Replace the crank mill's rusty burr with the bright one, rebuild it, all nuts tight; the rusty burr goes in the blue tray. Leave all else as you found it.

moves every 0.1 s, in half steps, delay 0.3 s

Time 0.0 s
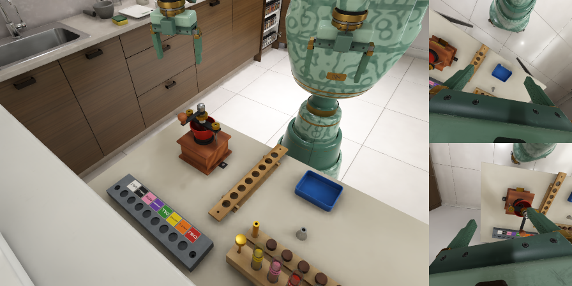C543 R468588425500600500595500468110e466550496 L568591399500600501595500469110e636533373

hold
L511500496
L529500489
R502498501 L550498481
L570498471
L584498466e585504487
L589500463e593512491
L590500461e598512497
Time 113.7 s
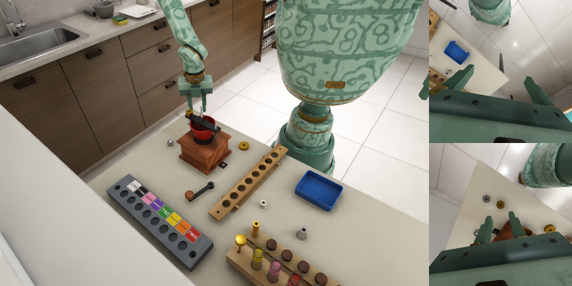C543 R476642439499600500600501492036e458528480 L627591373500600500599500488110e698539386

R495442458500584500500e505490506
R493450450498584499500e500502500
R494458442498584499500e494512485
R492472438501582498500e487522475
R492482438500578500500e484532468
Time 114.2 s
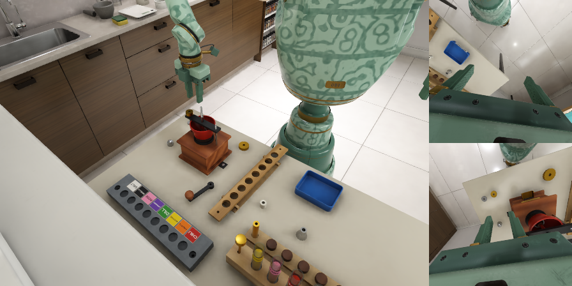C543 R474624429499600501562501422036e460522482 L627591373500600500599500488110e698539386

R494496445500568500500e483540469
R496506456500556500500e485542473
R496512472500540500500
R497514485499526502500
R499510494499514502500
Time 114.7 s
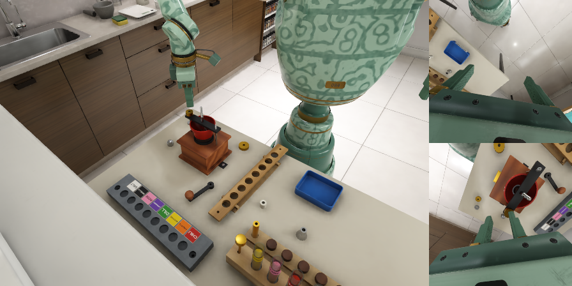C543 R473619415501600501501501400036e457529476 L627591372500600500599500488110e698538386

hold
hold
R499510502
R498522503
R498522503
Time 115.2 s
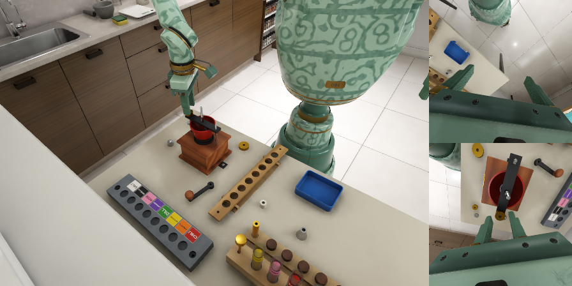C543 R472622410501600501479501402036e455534473 L627591373500600500599500488110e698538386

R500516503
R502510501
hold
R500502500
R500500500500500500465
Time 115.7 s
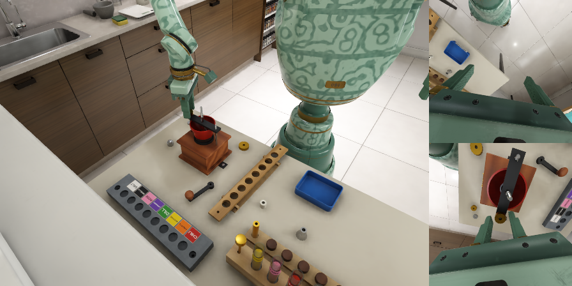C543 R472626411500600501479501402036e455536472 L627591373500600500599500488110e698539386

hold
hold
hold
hold
hold
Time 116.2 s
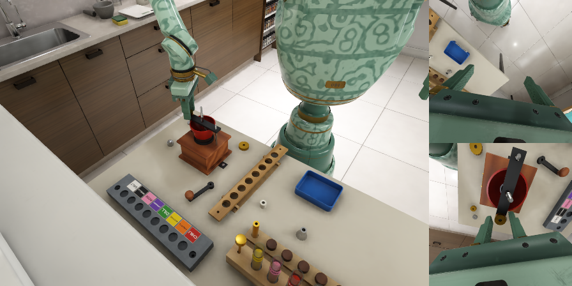C543 R472627411500600501479501402036e455537472 L627591373500600500599500488110e698538386

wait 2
R500498500498454499500
R500498500498406499500
R500498500500390500500
R500496500500390500500
R500496500500390500500
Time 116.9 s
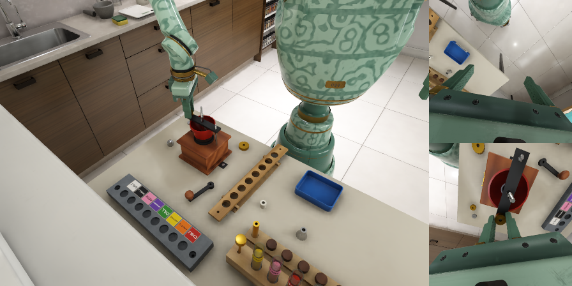C543 R472627411501600501503501400023e455537472 L627591373500600500599500488110e698539386

R500494500499388502500
R500494500497388500500
R500492500498390499500
R500492500500390500500
R500494500499390502500
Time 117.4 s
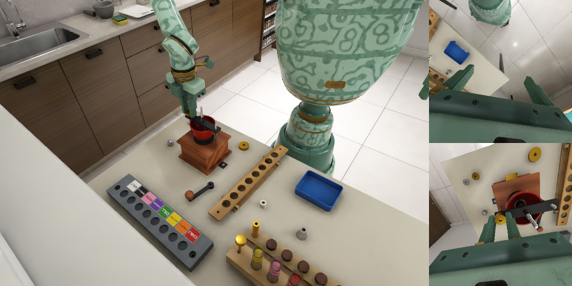C543 R472627411499600501582501443023e455537472 L627591373500600500599500488110e698539386

R500494500499388502500e501504506
R500494500499388502500
R500494500499390502500
R500494500499390502500
R500494500499390502500
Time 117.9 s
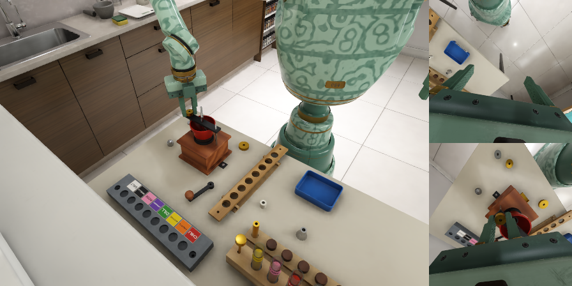C543 R472627411499600500586501552023e455537473 L627591373500600501599500488110e698539386

R500494500499388502500
R500494500497390500500
R500494500498390499500
R500494500500390500500
R500494500499390502500
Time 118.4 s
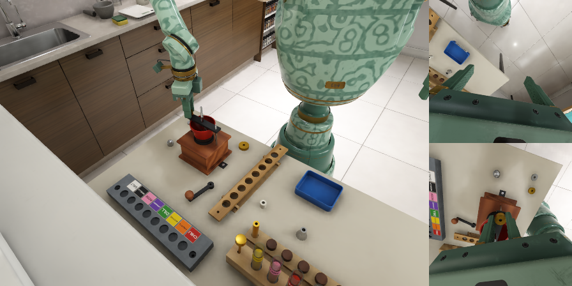C543 R472627411500600500498500600023e455537473 L627591373500600500599500488110e698539386

R500494500497390500500
R500494500497390500500
R500494500498392499500
R500494500500396500500
R500494500500434500500
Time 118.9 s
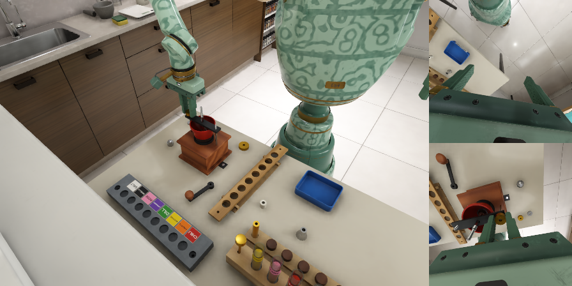C543 R472627411501600499413501549023e455537474 L627591373500600500599500488110e698539386

hold
hold
hold
R500494500500500500512
hold
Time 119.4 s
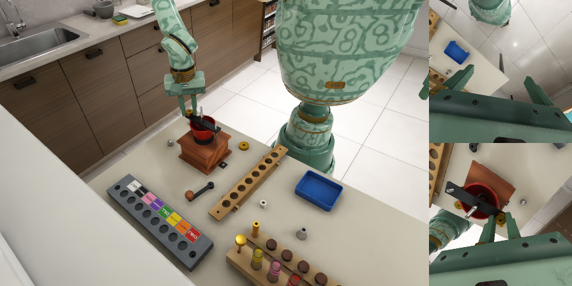C543 R472626411501600500400501491023e455538473 L627591373500600500599500488110e698539386

hold
hold
R500500503500526500500
R500500503500570500500e500502503
R502500501500598500500
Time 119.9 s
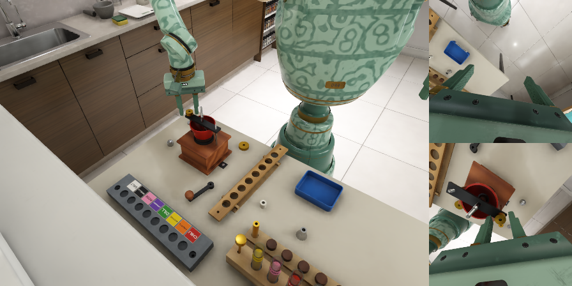C543 R472626410501600500400501491035e455537474 L627591373500600500599500488110e698539386

R503500500500608500500
R502500501500610500500
R500500500500612500500
R500500500500610500500
R499500502500610500500
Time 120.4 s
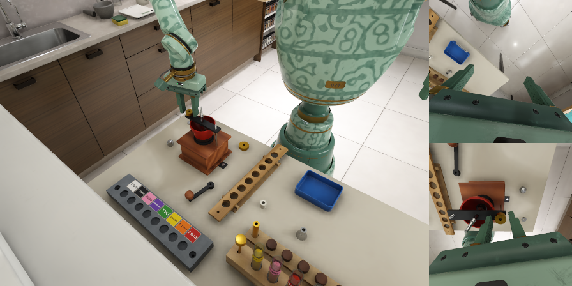C543 R472626411500600499421501562035e455537474 L627591373500600500599500488110e698539386

R499500502500610500500e500504500
R500500500500610500500
R500500500500610500500
R502500501501610498500
R500500500501610498500
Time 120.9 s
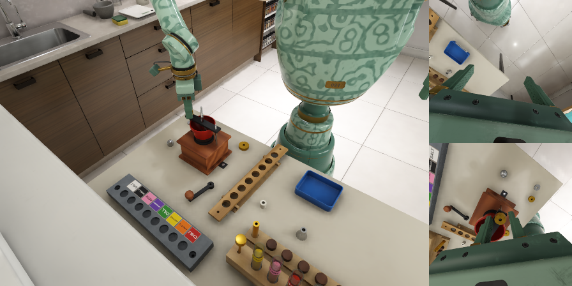C543 R472626411499600499503501600035e455537474 L627591373500600500599500488110e698539386

R500500500500612500500
R500500500500610500500
R502500501500608500500
R502500501501612498500
R502500501501610498500e499506504
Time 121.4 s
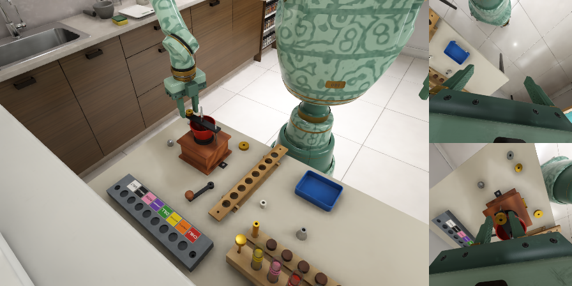C543 R472626411499600500592501539035e455537473 L627591373500600500599500488110e698539386

R500500500500610500500
R500500500500610500500
R499498502500610500500
R502498501500610500500
R502500501500610500500
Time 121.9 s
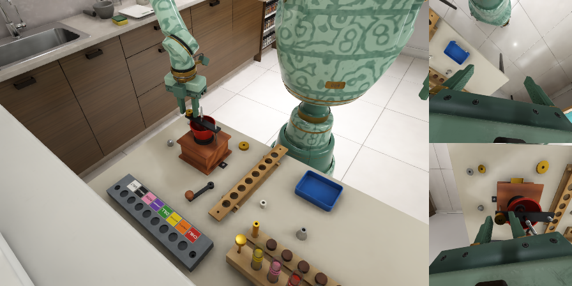C543 R472627411500600501586501448035e455538473 L627591373500600501599500488110e698539386

R500500500500610500500
R500500500500586500465
R500500500500540500500
R500500500500510500500
hold
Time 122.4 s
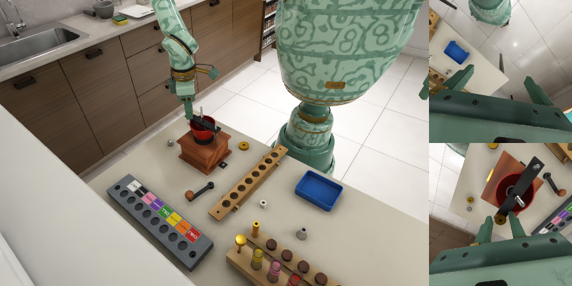C543 R472627411500600501499501400035e455536472 L627591373500600500599500488110e698539386

R500498500500474500500
R500498500500430500500
R500498500500400500500
R500496500500392500500
R500496500500390500500
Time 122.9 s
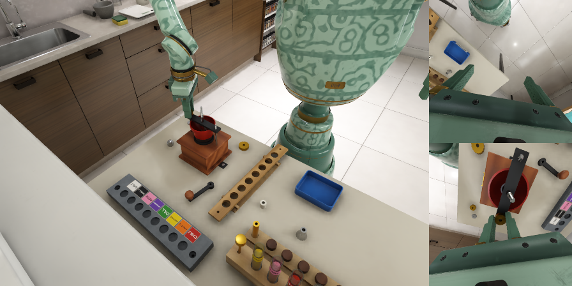C543 R472627411500600501488501401023e455536472 L627591373500600500599500488110e698539386

R500494500500390500500e499506504
R500494500500388500500
R500492500500388500500
R500492500500390500500
R500492500500390500500
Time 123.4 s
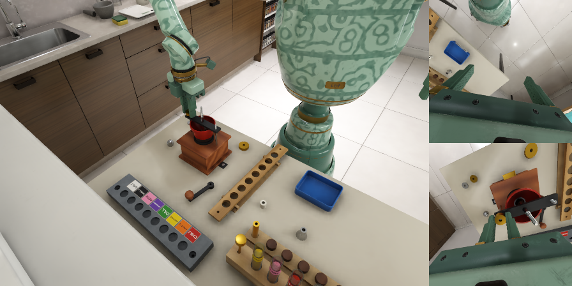C543 R472627411499600501583501444023e455537472 L627591372500600500599500488110e698538386

R500492500500390500500
R500492500497390500500
R500492500497390500500
R500492500499390502500
R500492500499388502500
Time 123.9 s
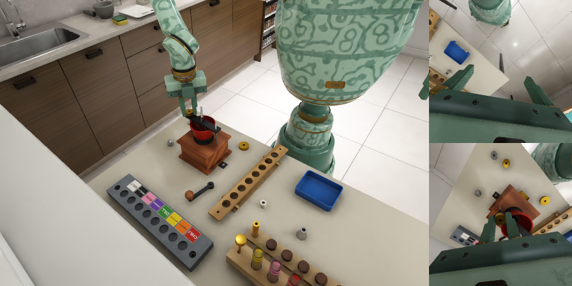C543 R472627411499600501594501534023e455537473 L627591373500600501599500488110e698539386

R500492500499390502500
R500492500499392502500
R500492500499390502500e501504506
R500492500499388502500
R500492500497388500500
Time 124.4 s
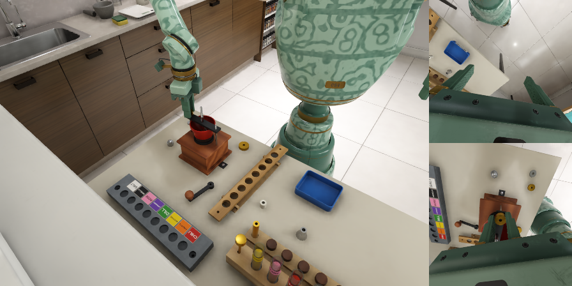C543 R472627411500600499508501600023e455537473 L627591373500600500599500488110e698539386

R500492500497390500500
R500492500499390502500
R500494500500390500500
R500494500498388499500
R500494500498414499500
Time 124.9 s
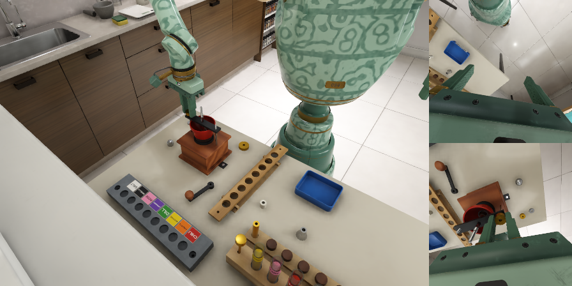C543 R472626411500600499424501565023e455538474 L627591373500600500599500488110e698539386

R500494500498460499500
R500494500500490500500
hold
hold
R500494500500500500513
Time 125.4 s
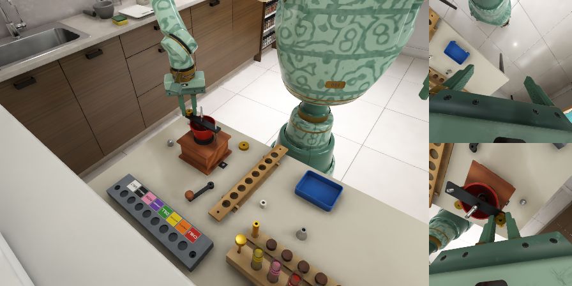C543 R472626411501600500400501490023e455538474 L627591373500600500599500488110e698539386

hold
R500496503500502500500
hold
R502500501500526500500
R502500501500568500500
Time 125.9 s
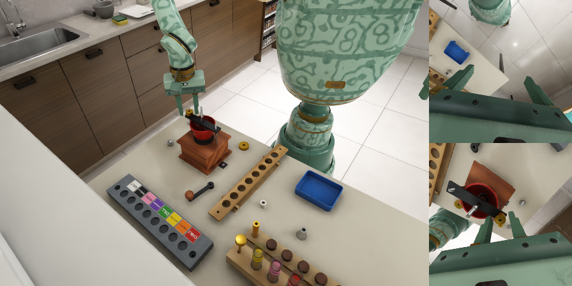C543 R472626410501600500401501489036e455538474 L627591373500600500599500488110e698539386

R502500501500600500500
R502500501500610500500
R500500500500612500500e499504504
R500500500500610500500
R500500500500610500500
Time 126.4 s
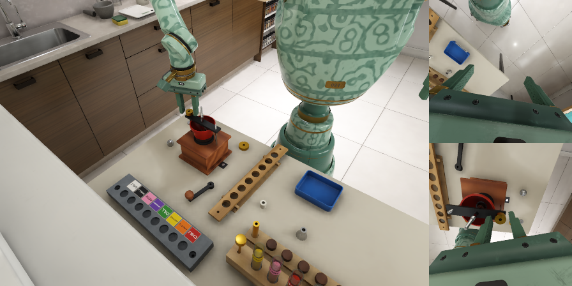C543 R472626411500600499415501552036e455537474 L627591373500600500599500488110e698539386

R502500501501610498500
R500500500501612498500
R500500500500612500500
R499500502500610500500
R499498502500610500500
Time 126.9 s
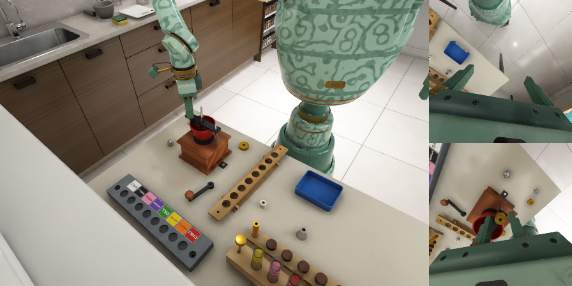C543 R472626411500600499503501600036e455537474 L627591373500600500599500488110e698539386

R502500501500610500500
R502500501500610500500
R500500500501612498500
R500500500501610498500e499508502
R502500501500610500500
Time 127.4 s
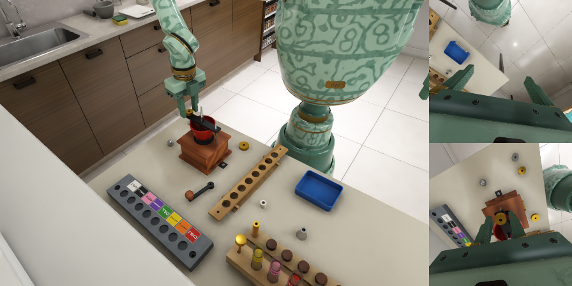C543 R472626411499600500587501549036e455536473 L627591373500600500599500488110e698539386

R502500501500612500500
R499500502500610500500
R500500500500608500500
R500500500501610498500
R502500501501612498500
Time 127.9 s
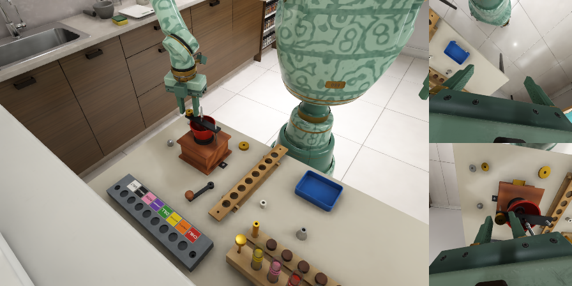C543 R472626411499600501591501458036e455537473 L627591373500600500599500488110e698539386

R502498501500612500500
R502500501500610500500
R500500500500586500465e500504500
R500500500500540500500
R500498500500510500500
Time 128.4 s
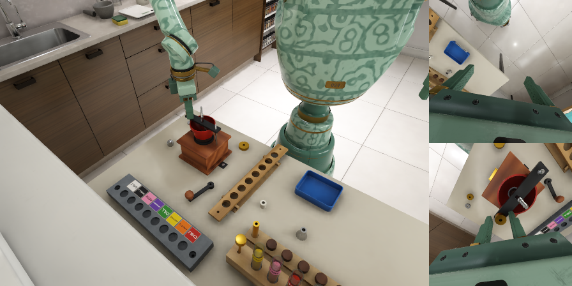C543 R472627411501600501499501400036e455536472 L627591373500600500599500488110e698539386

hold
R502498501500474500500
R500498500500430500500
R500496500500402500500
R500496500500392500500
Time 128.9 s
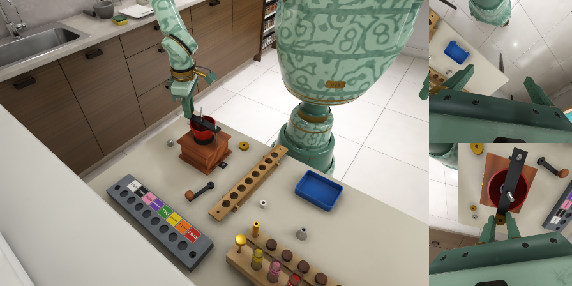C543 R472627411501600501488501401023e455536472 L627591373500600501599500488110e698539386

R500494500500388500500
R500494500500390500500
R500494500500390500500
R499492502500390500500
R499492502498390499500
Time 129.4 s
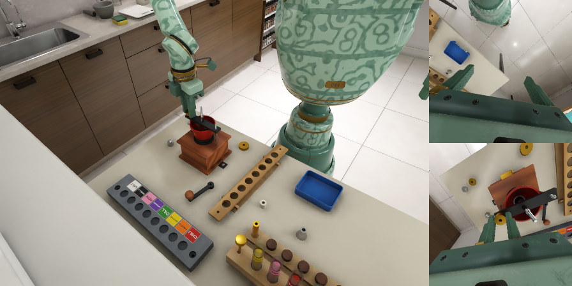C543 R472627411500600501577501436023e455537472 L627591373500600500599500488110e698538386

R500492500497388500500
R500492500499390502500
R500492500499390502500e501504506
R500492500499390502500
R500492500499390502500
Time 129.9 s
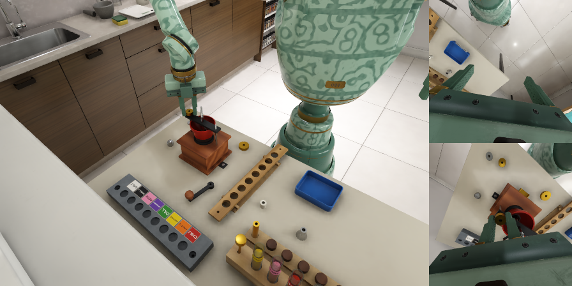C543 R472626411499600500594500534023e455537473 L627591373500600500599500488110e698538386

R500492500499388502500
R500492500499388502500
R500492500497390500500
R500492500497390500500
R500492500499392502500
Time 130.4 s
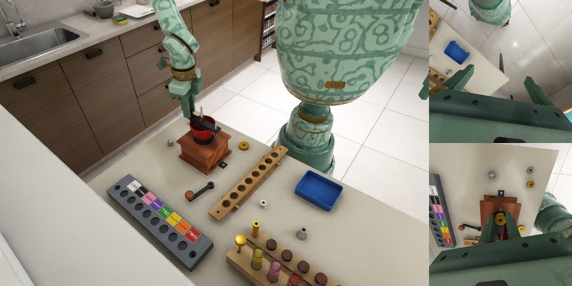C543 R472626411499600500518500598023e455537473 L627591373500600500599500488110e698539386

R500492500499390502500
R500492500499390502500
R500492500498390499500
R500492500498390499500
R500492500497390500500
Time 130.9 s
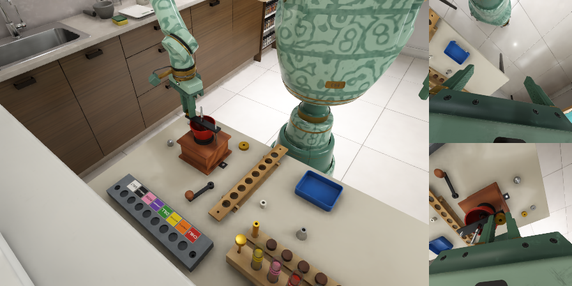C543 R472626411500600499424501565023e455537474 L627591373500600500599500488110e698539386

R500492500497414500500
R500492500500458500500
R500492500500488500500
hold
hold
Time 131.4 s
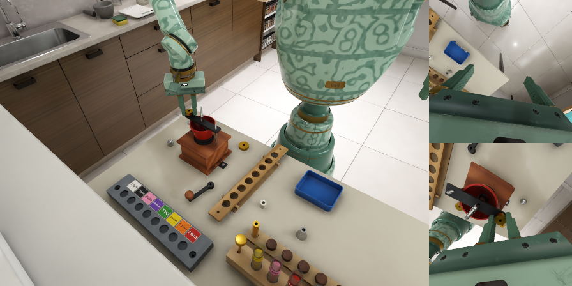C543 R472626411501600500400501490023e455538474 L627591373500600500599500488110e698539386

R500492500500502500512
hold
hold
hold
R500502503500524500500
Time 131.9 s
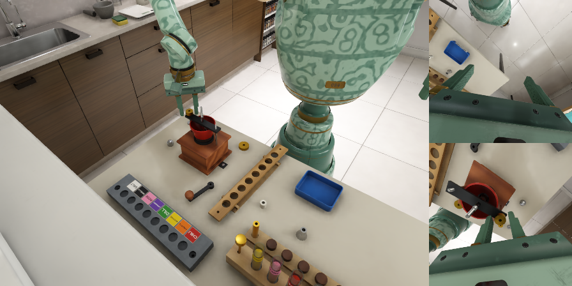C543 R472625410501600500401501490035e455537474 L627591373500600500599500488110e698538386

R500502503500568500500e500504503
R502500501500600500500
R502500501500612500500
R500500500500610500500
R500500500500610500500
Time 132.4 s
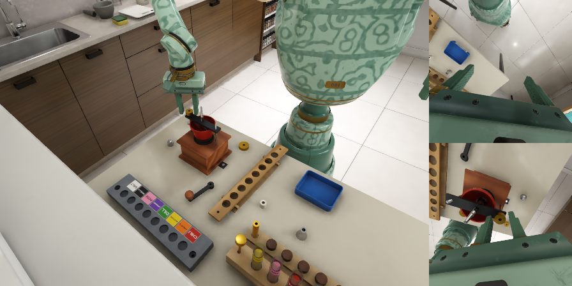C543 R472626411501600499403501523035e455537474 L627591373500600501599500488110e698539386

R500500500500610500500
R500500500500610500500
R500500503501612498500
R502498501501610498500e500504500
R500500500500610500500
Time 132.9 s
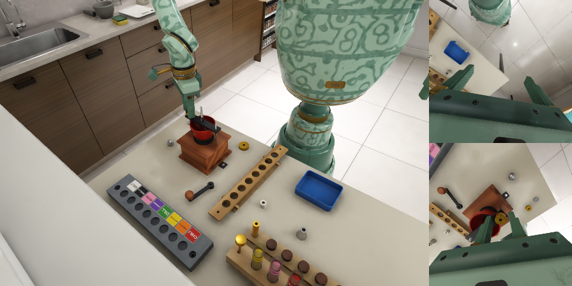C543 R472626411499600499482501598035e455537474 L627591373500600500599500488110e698539386

R500500500500612500500
R499500502500612500500
R499500502501610498500
R500500500501610498500
R502500501502610501500
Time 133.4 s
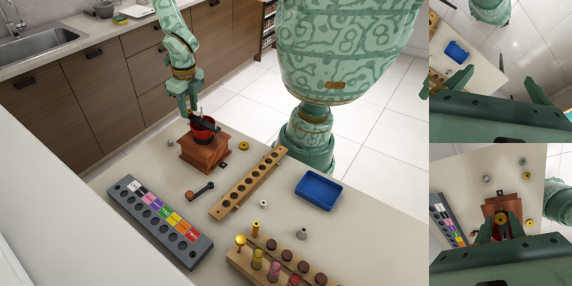C543 R472626411499600499576501565035e455537473 L627591373500600500599500488110e698539386

R502500501502610501500e498508499
R500500500500610500500
R500500500500612500500
R502500501500610500500
R502498501500610500500
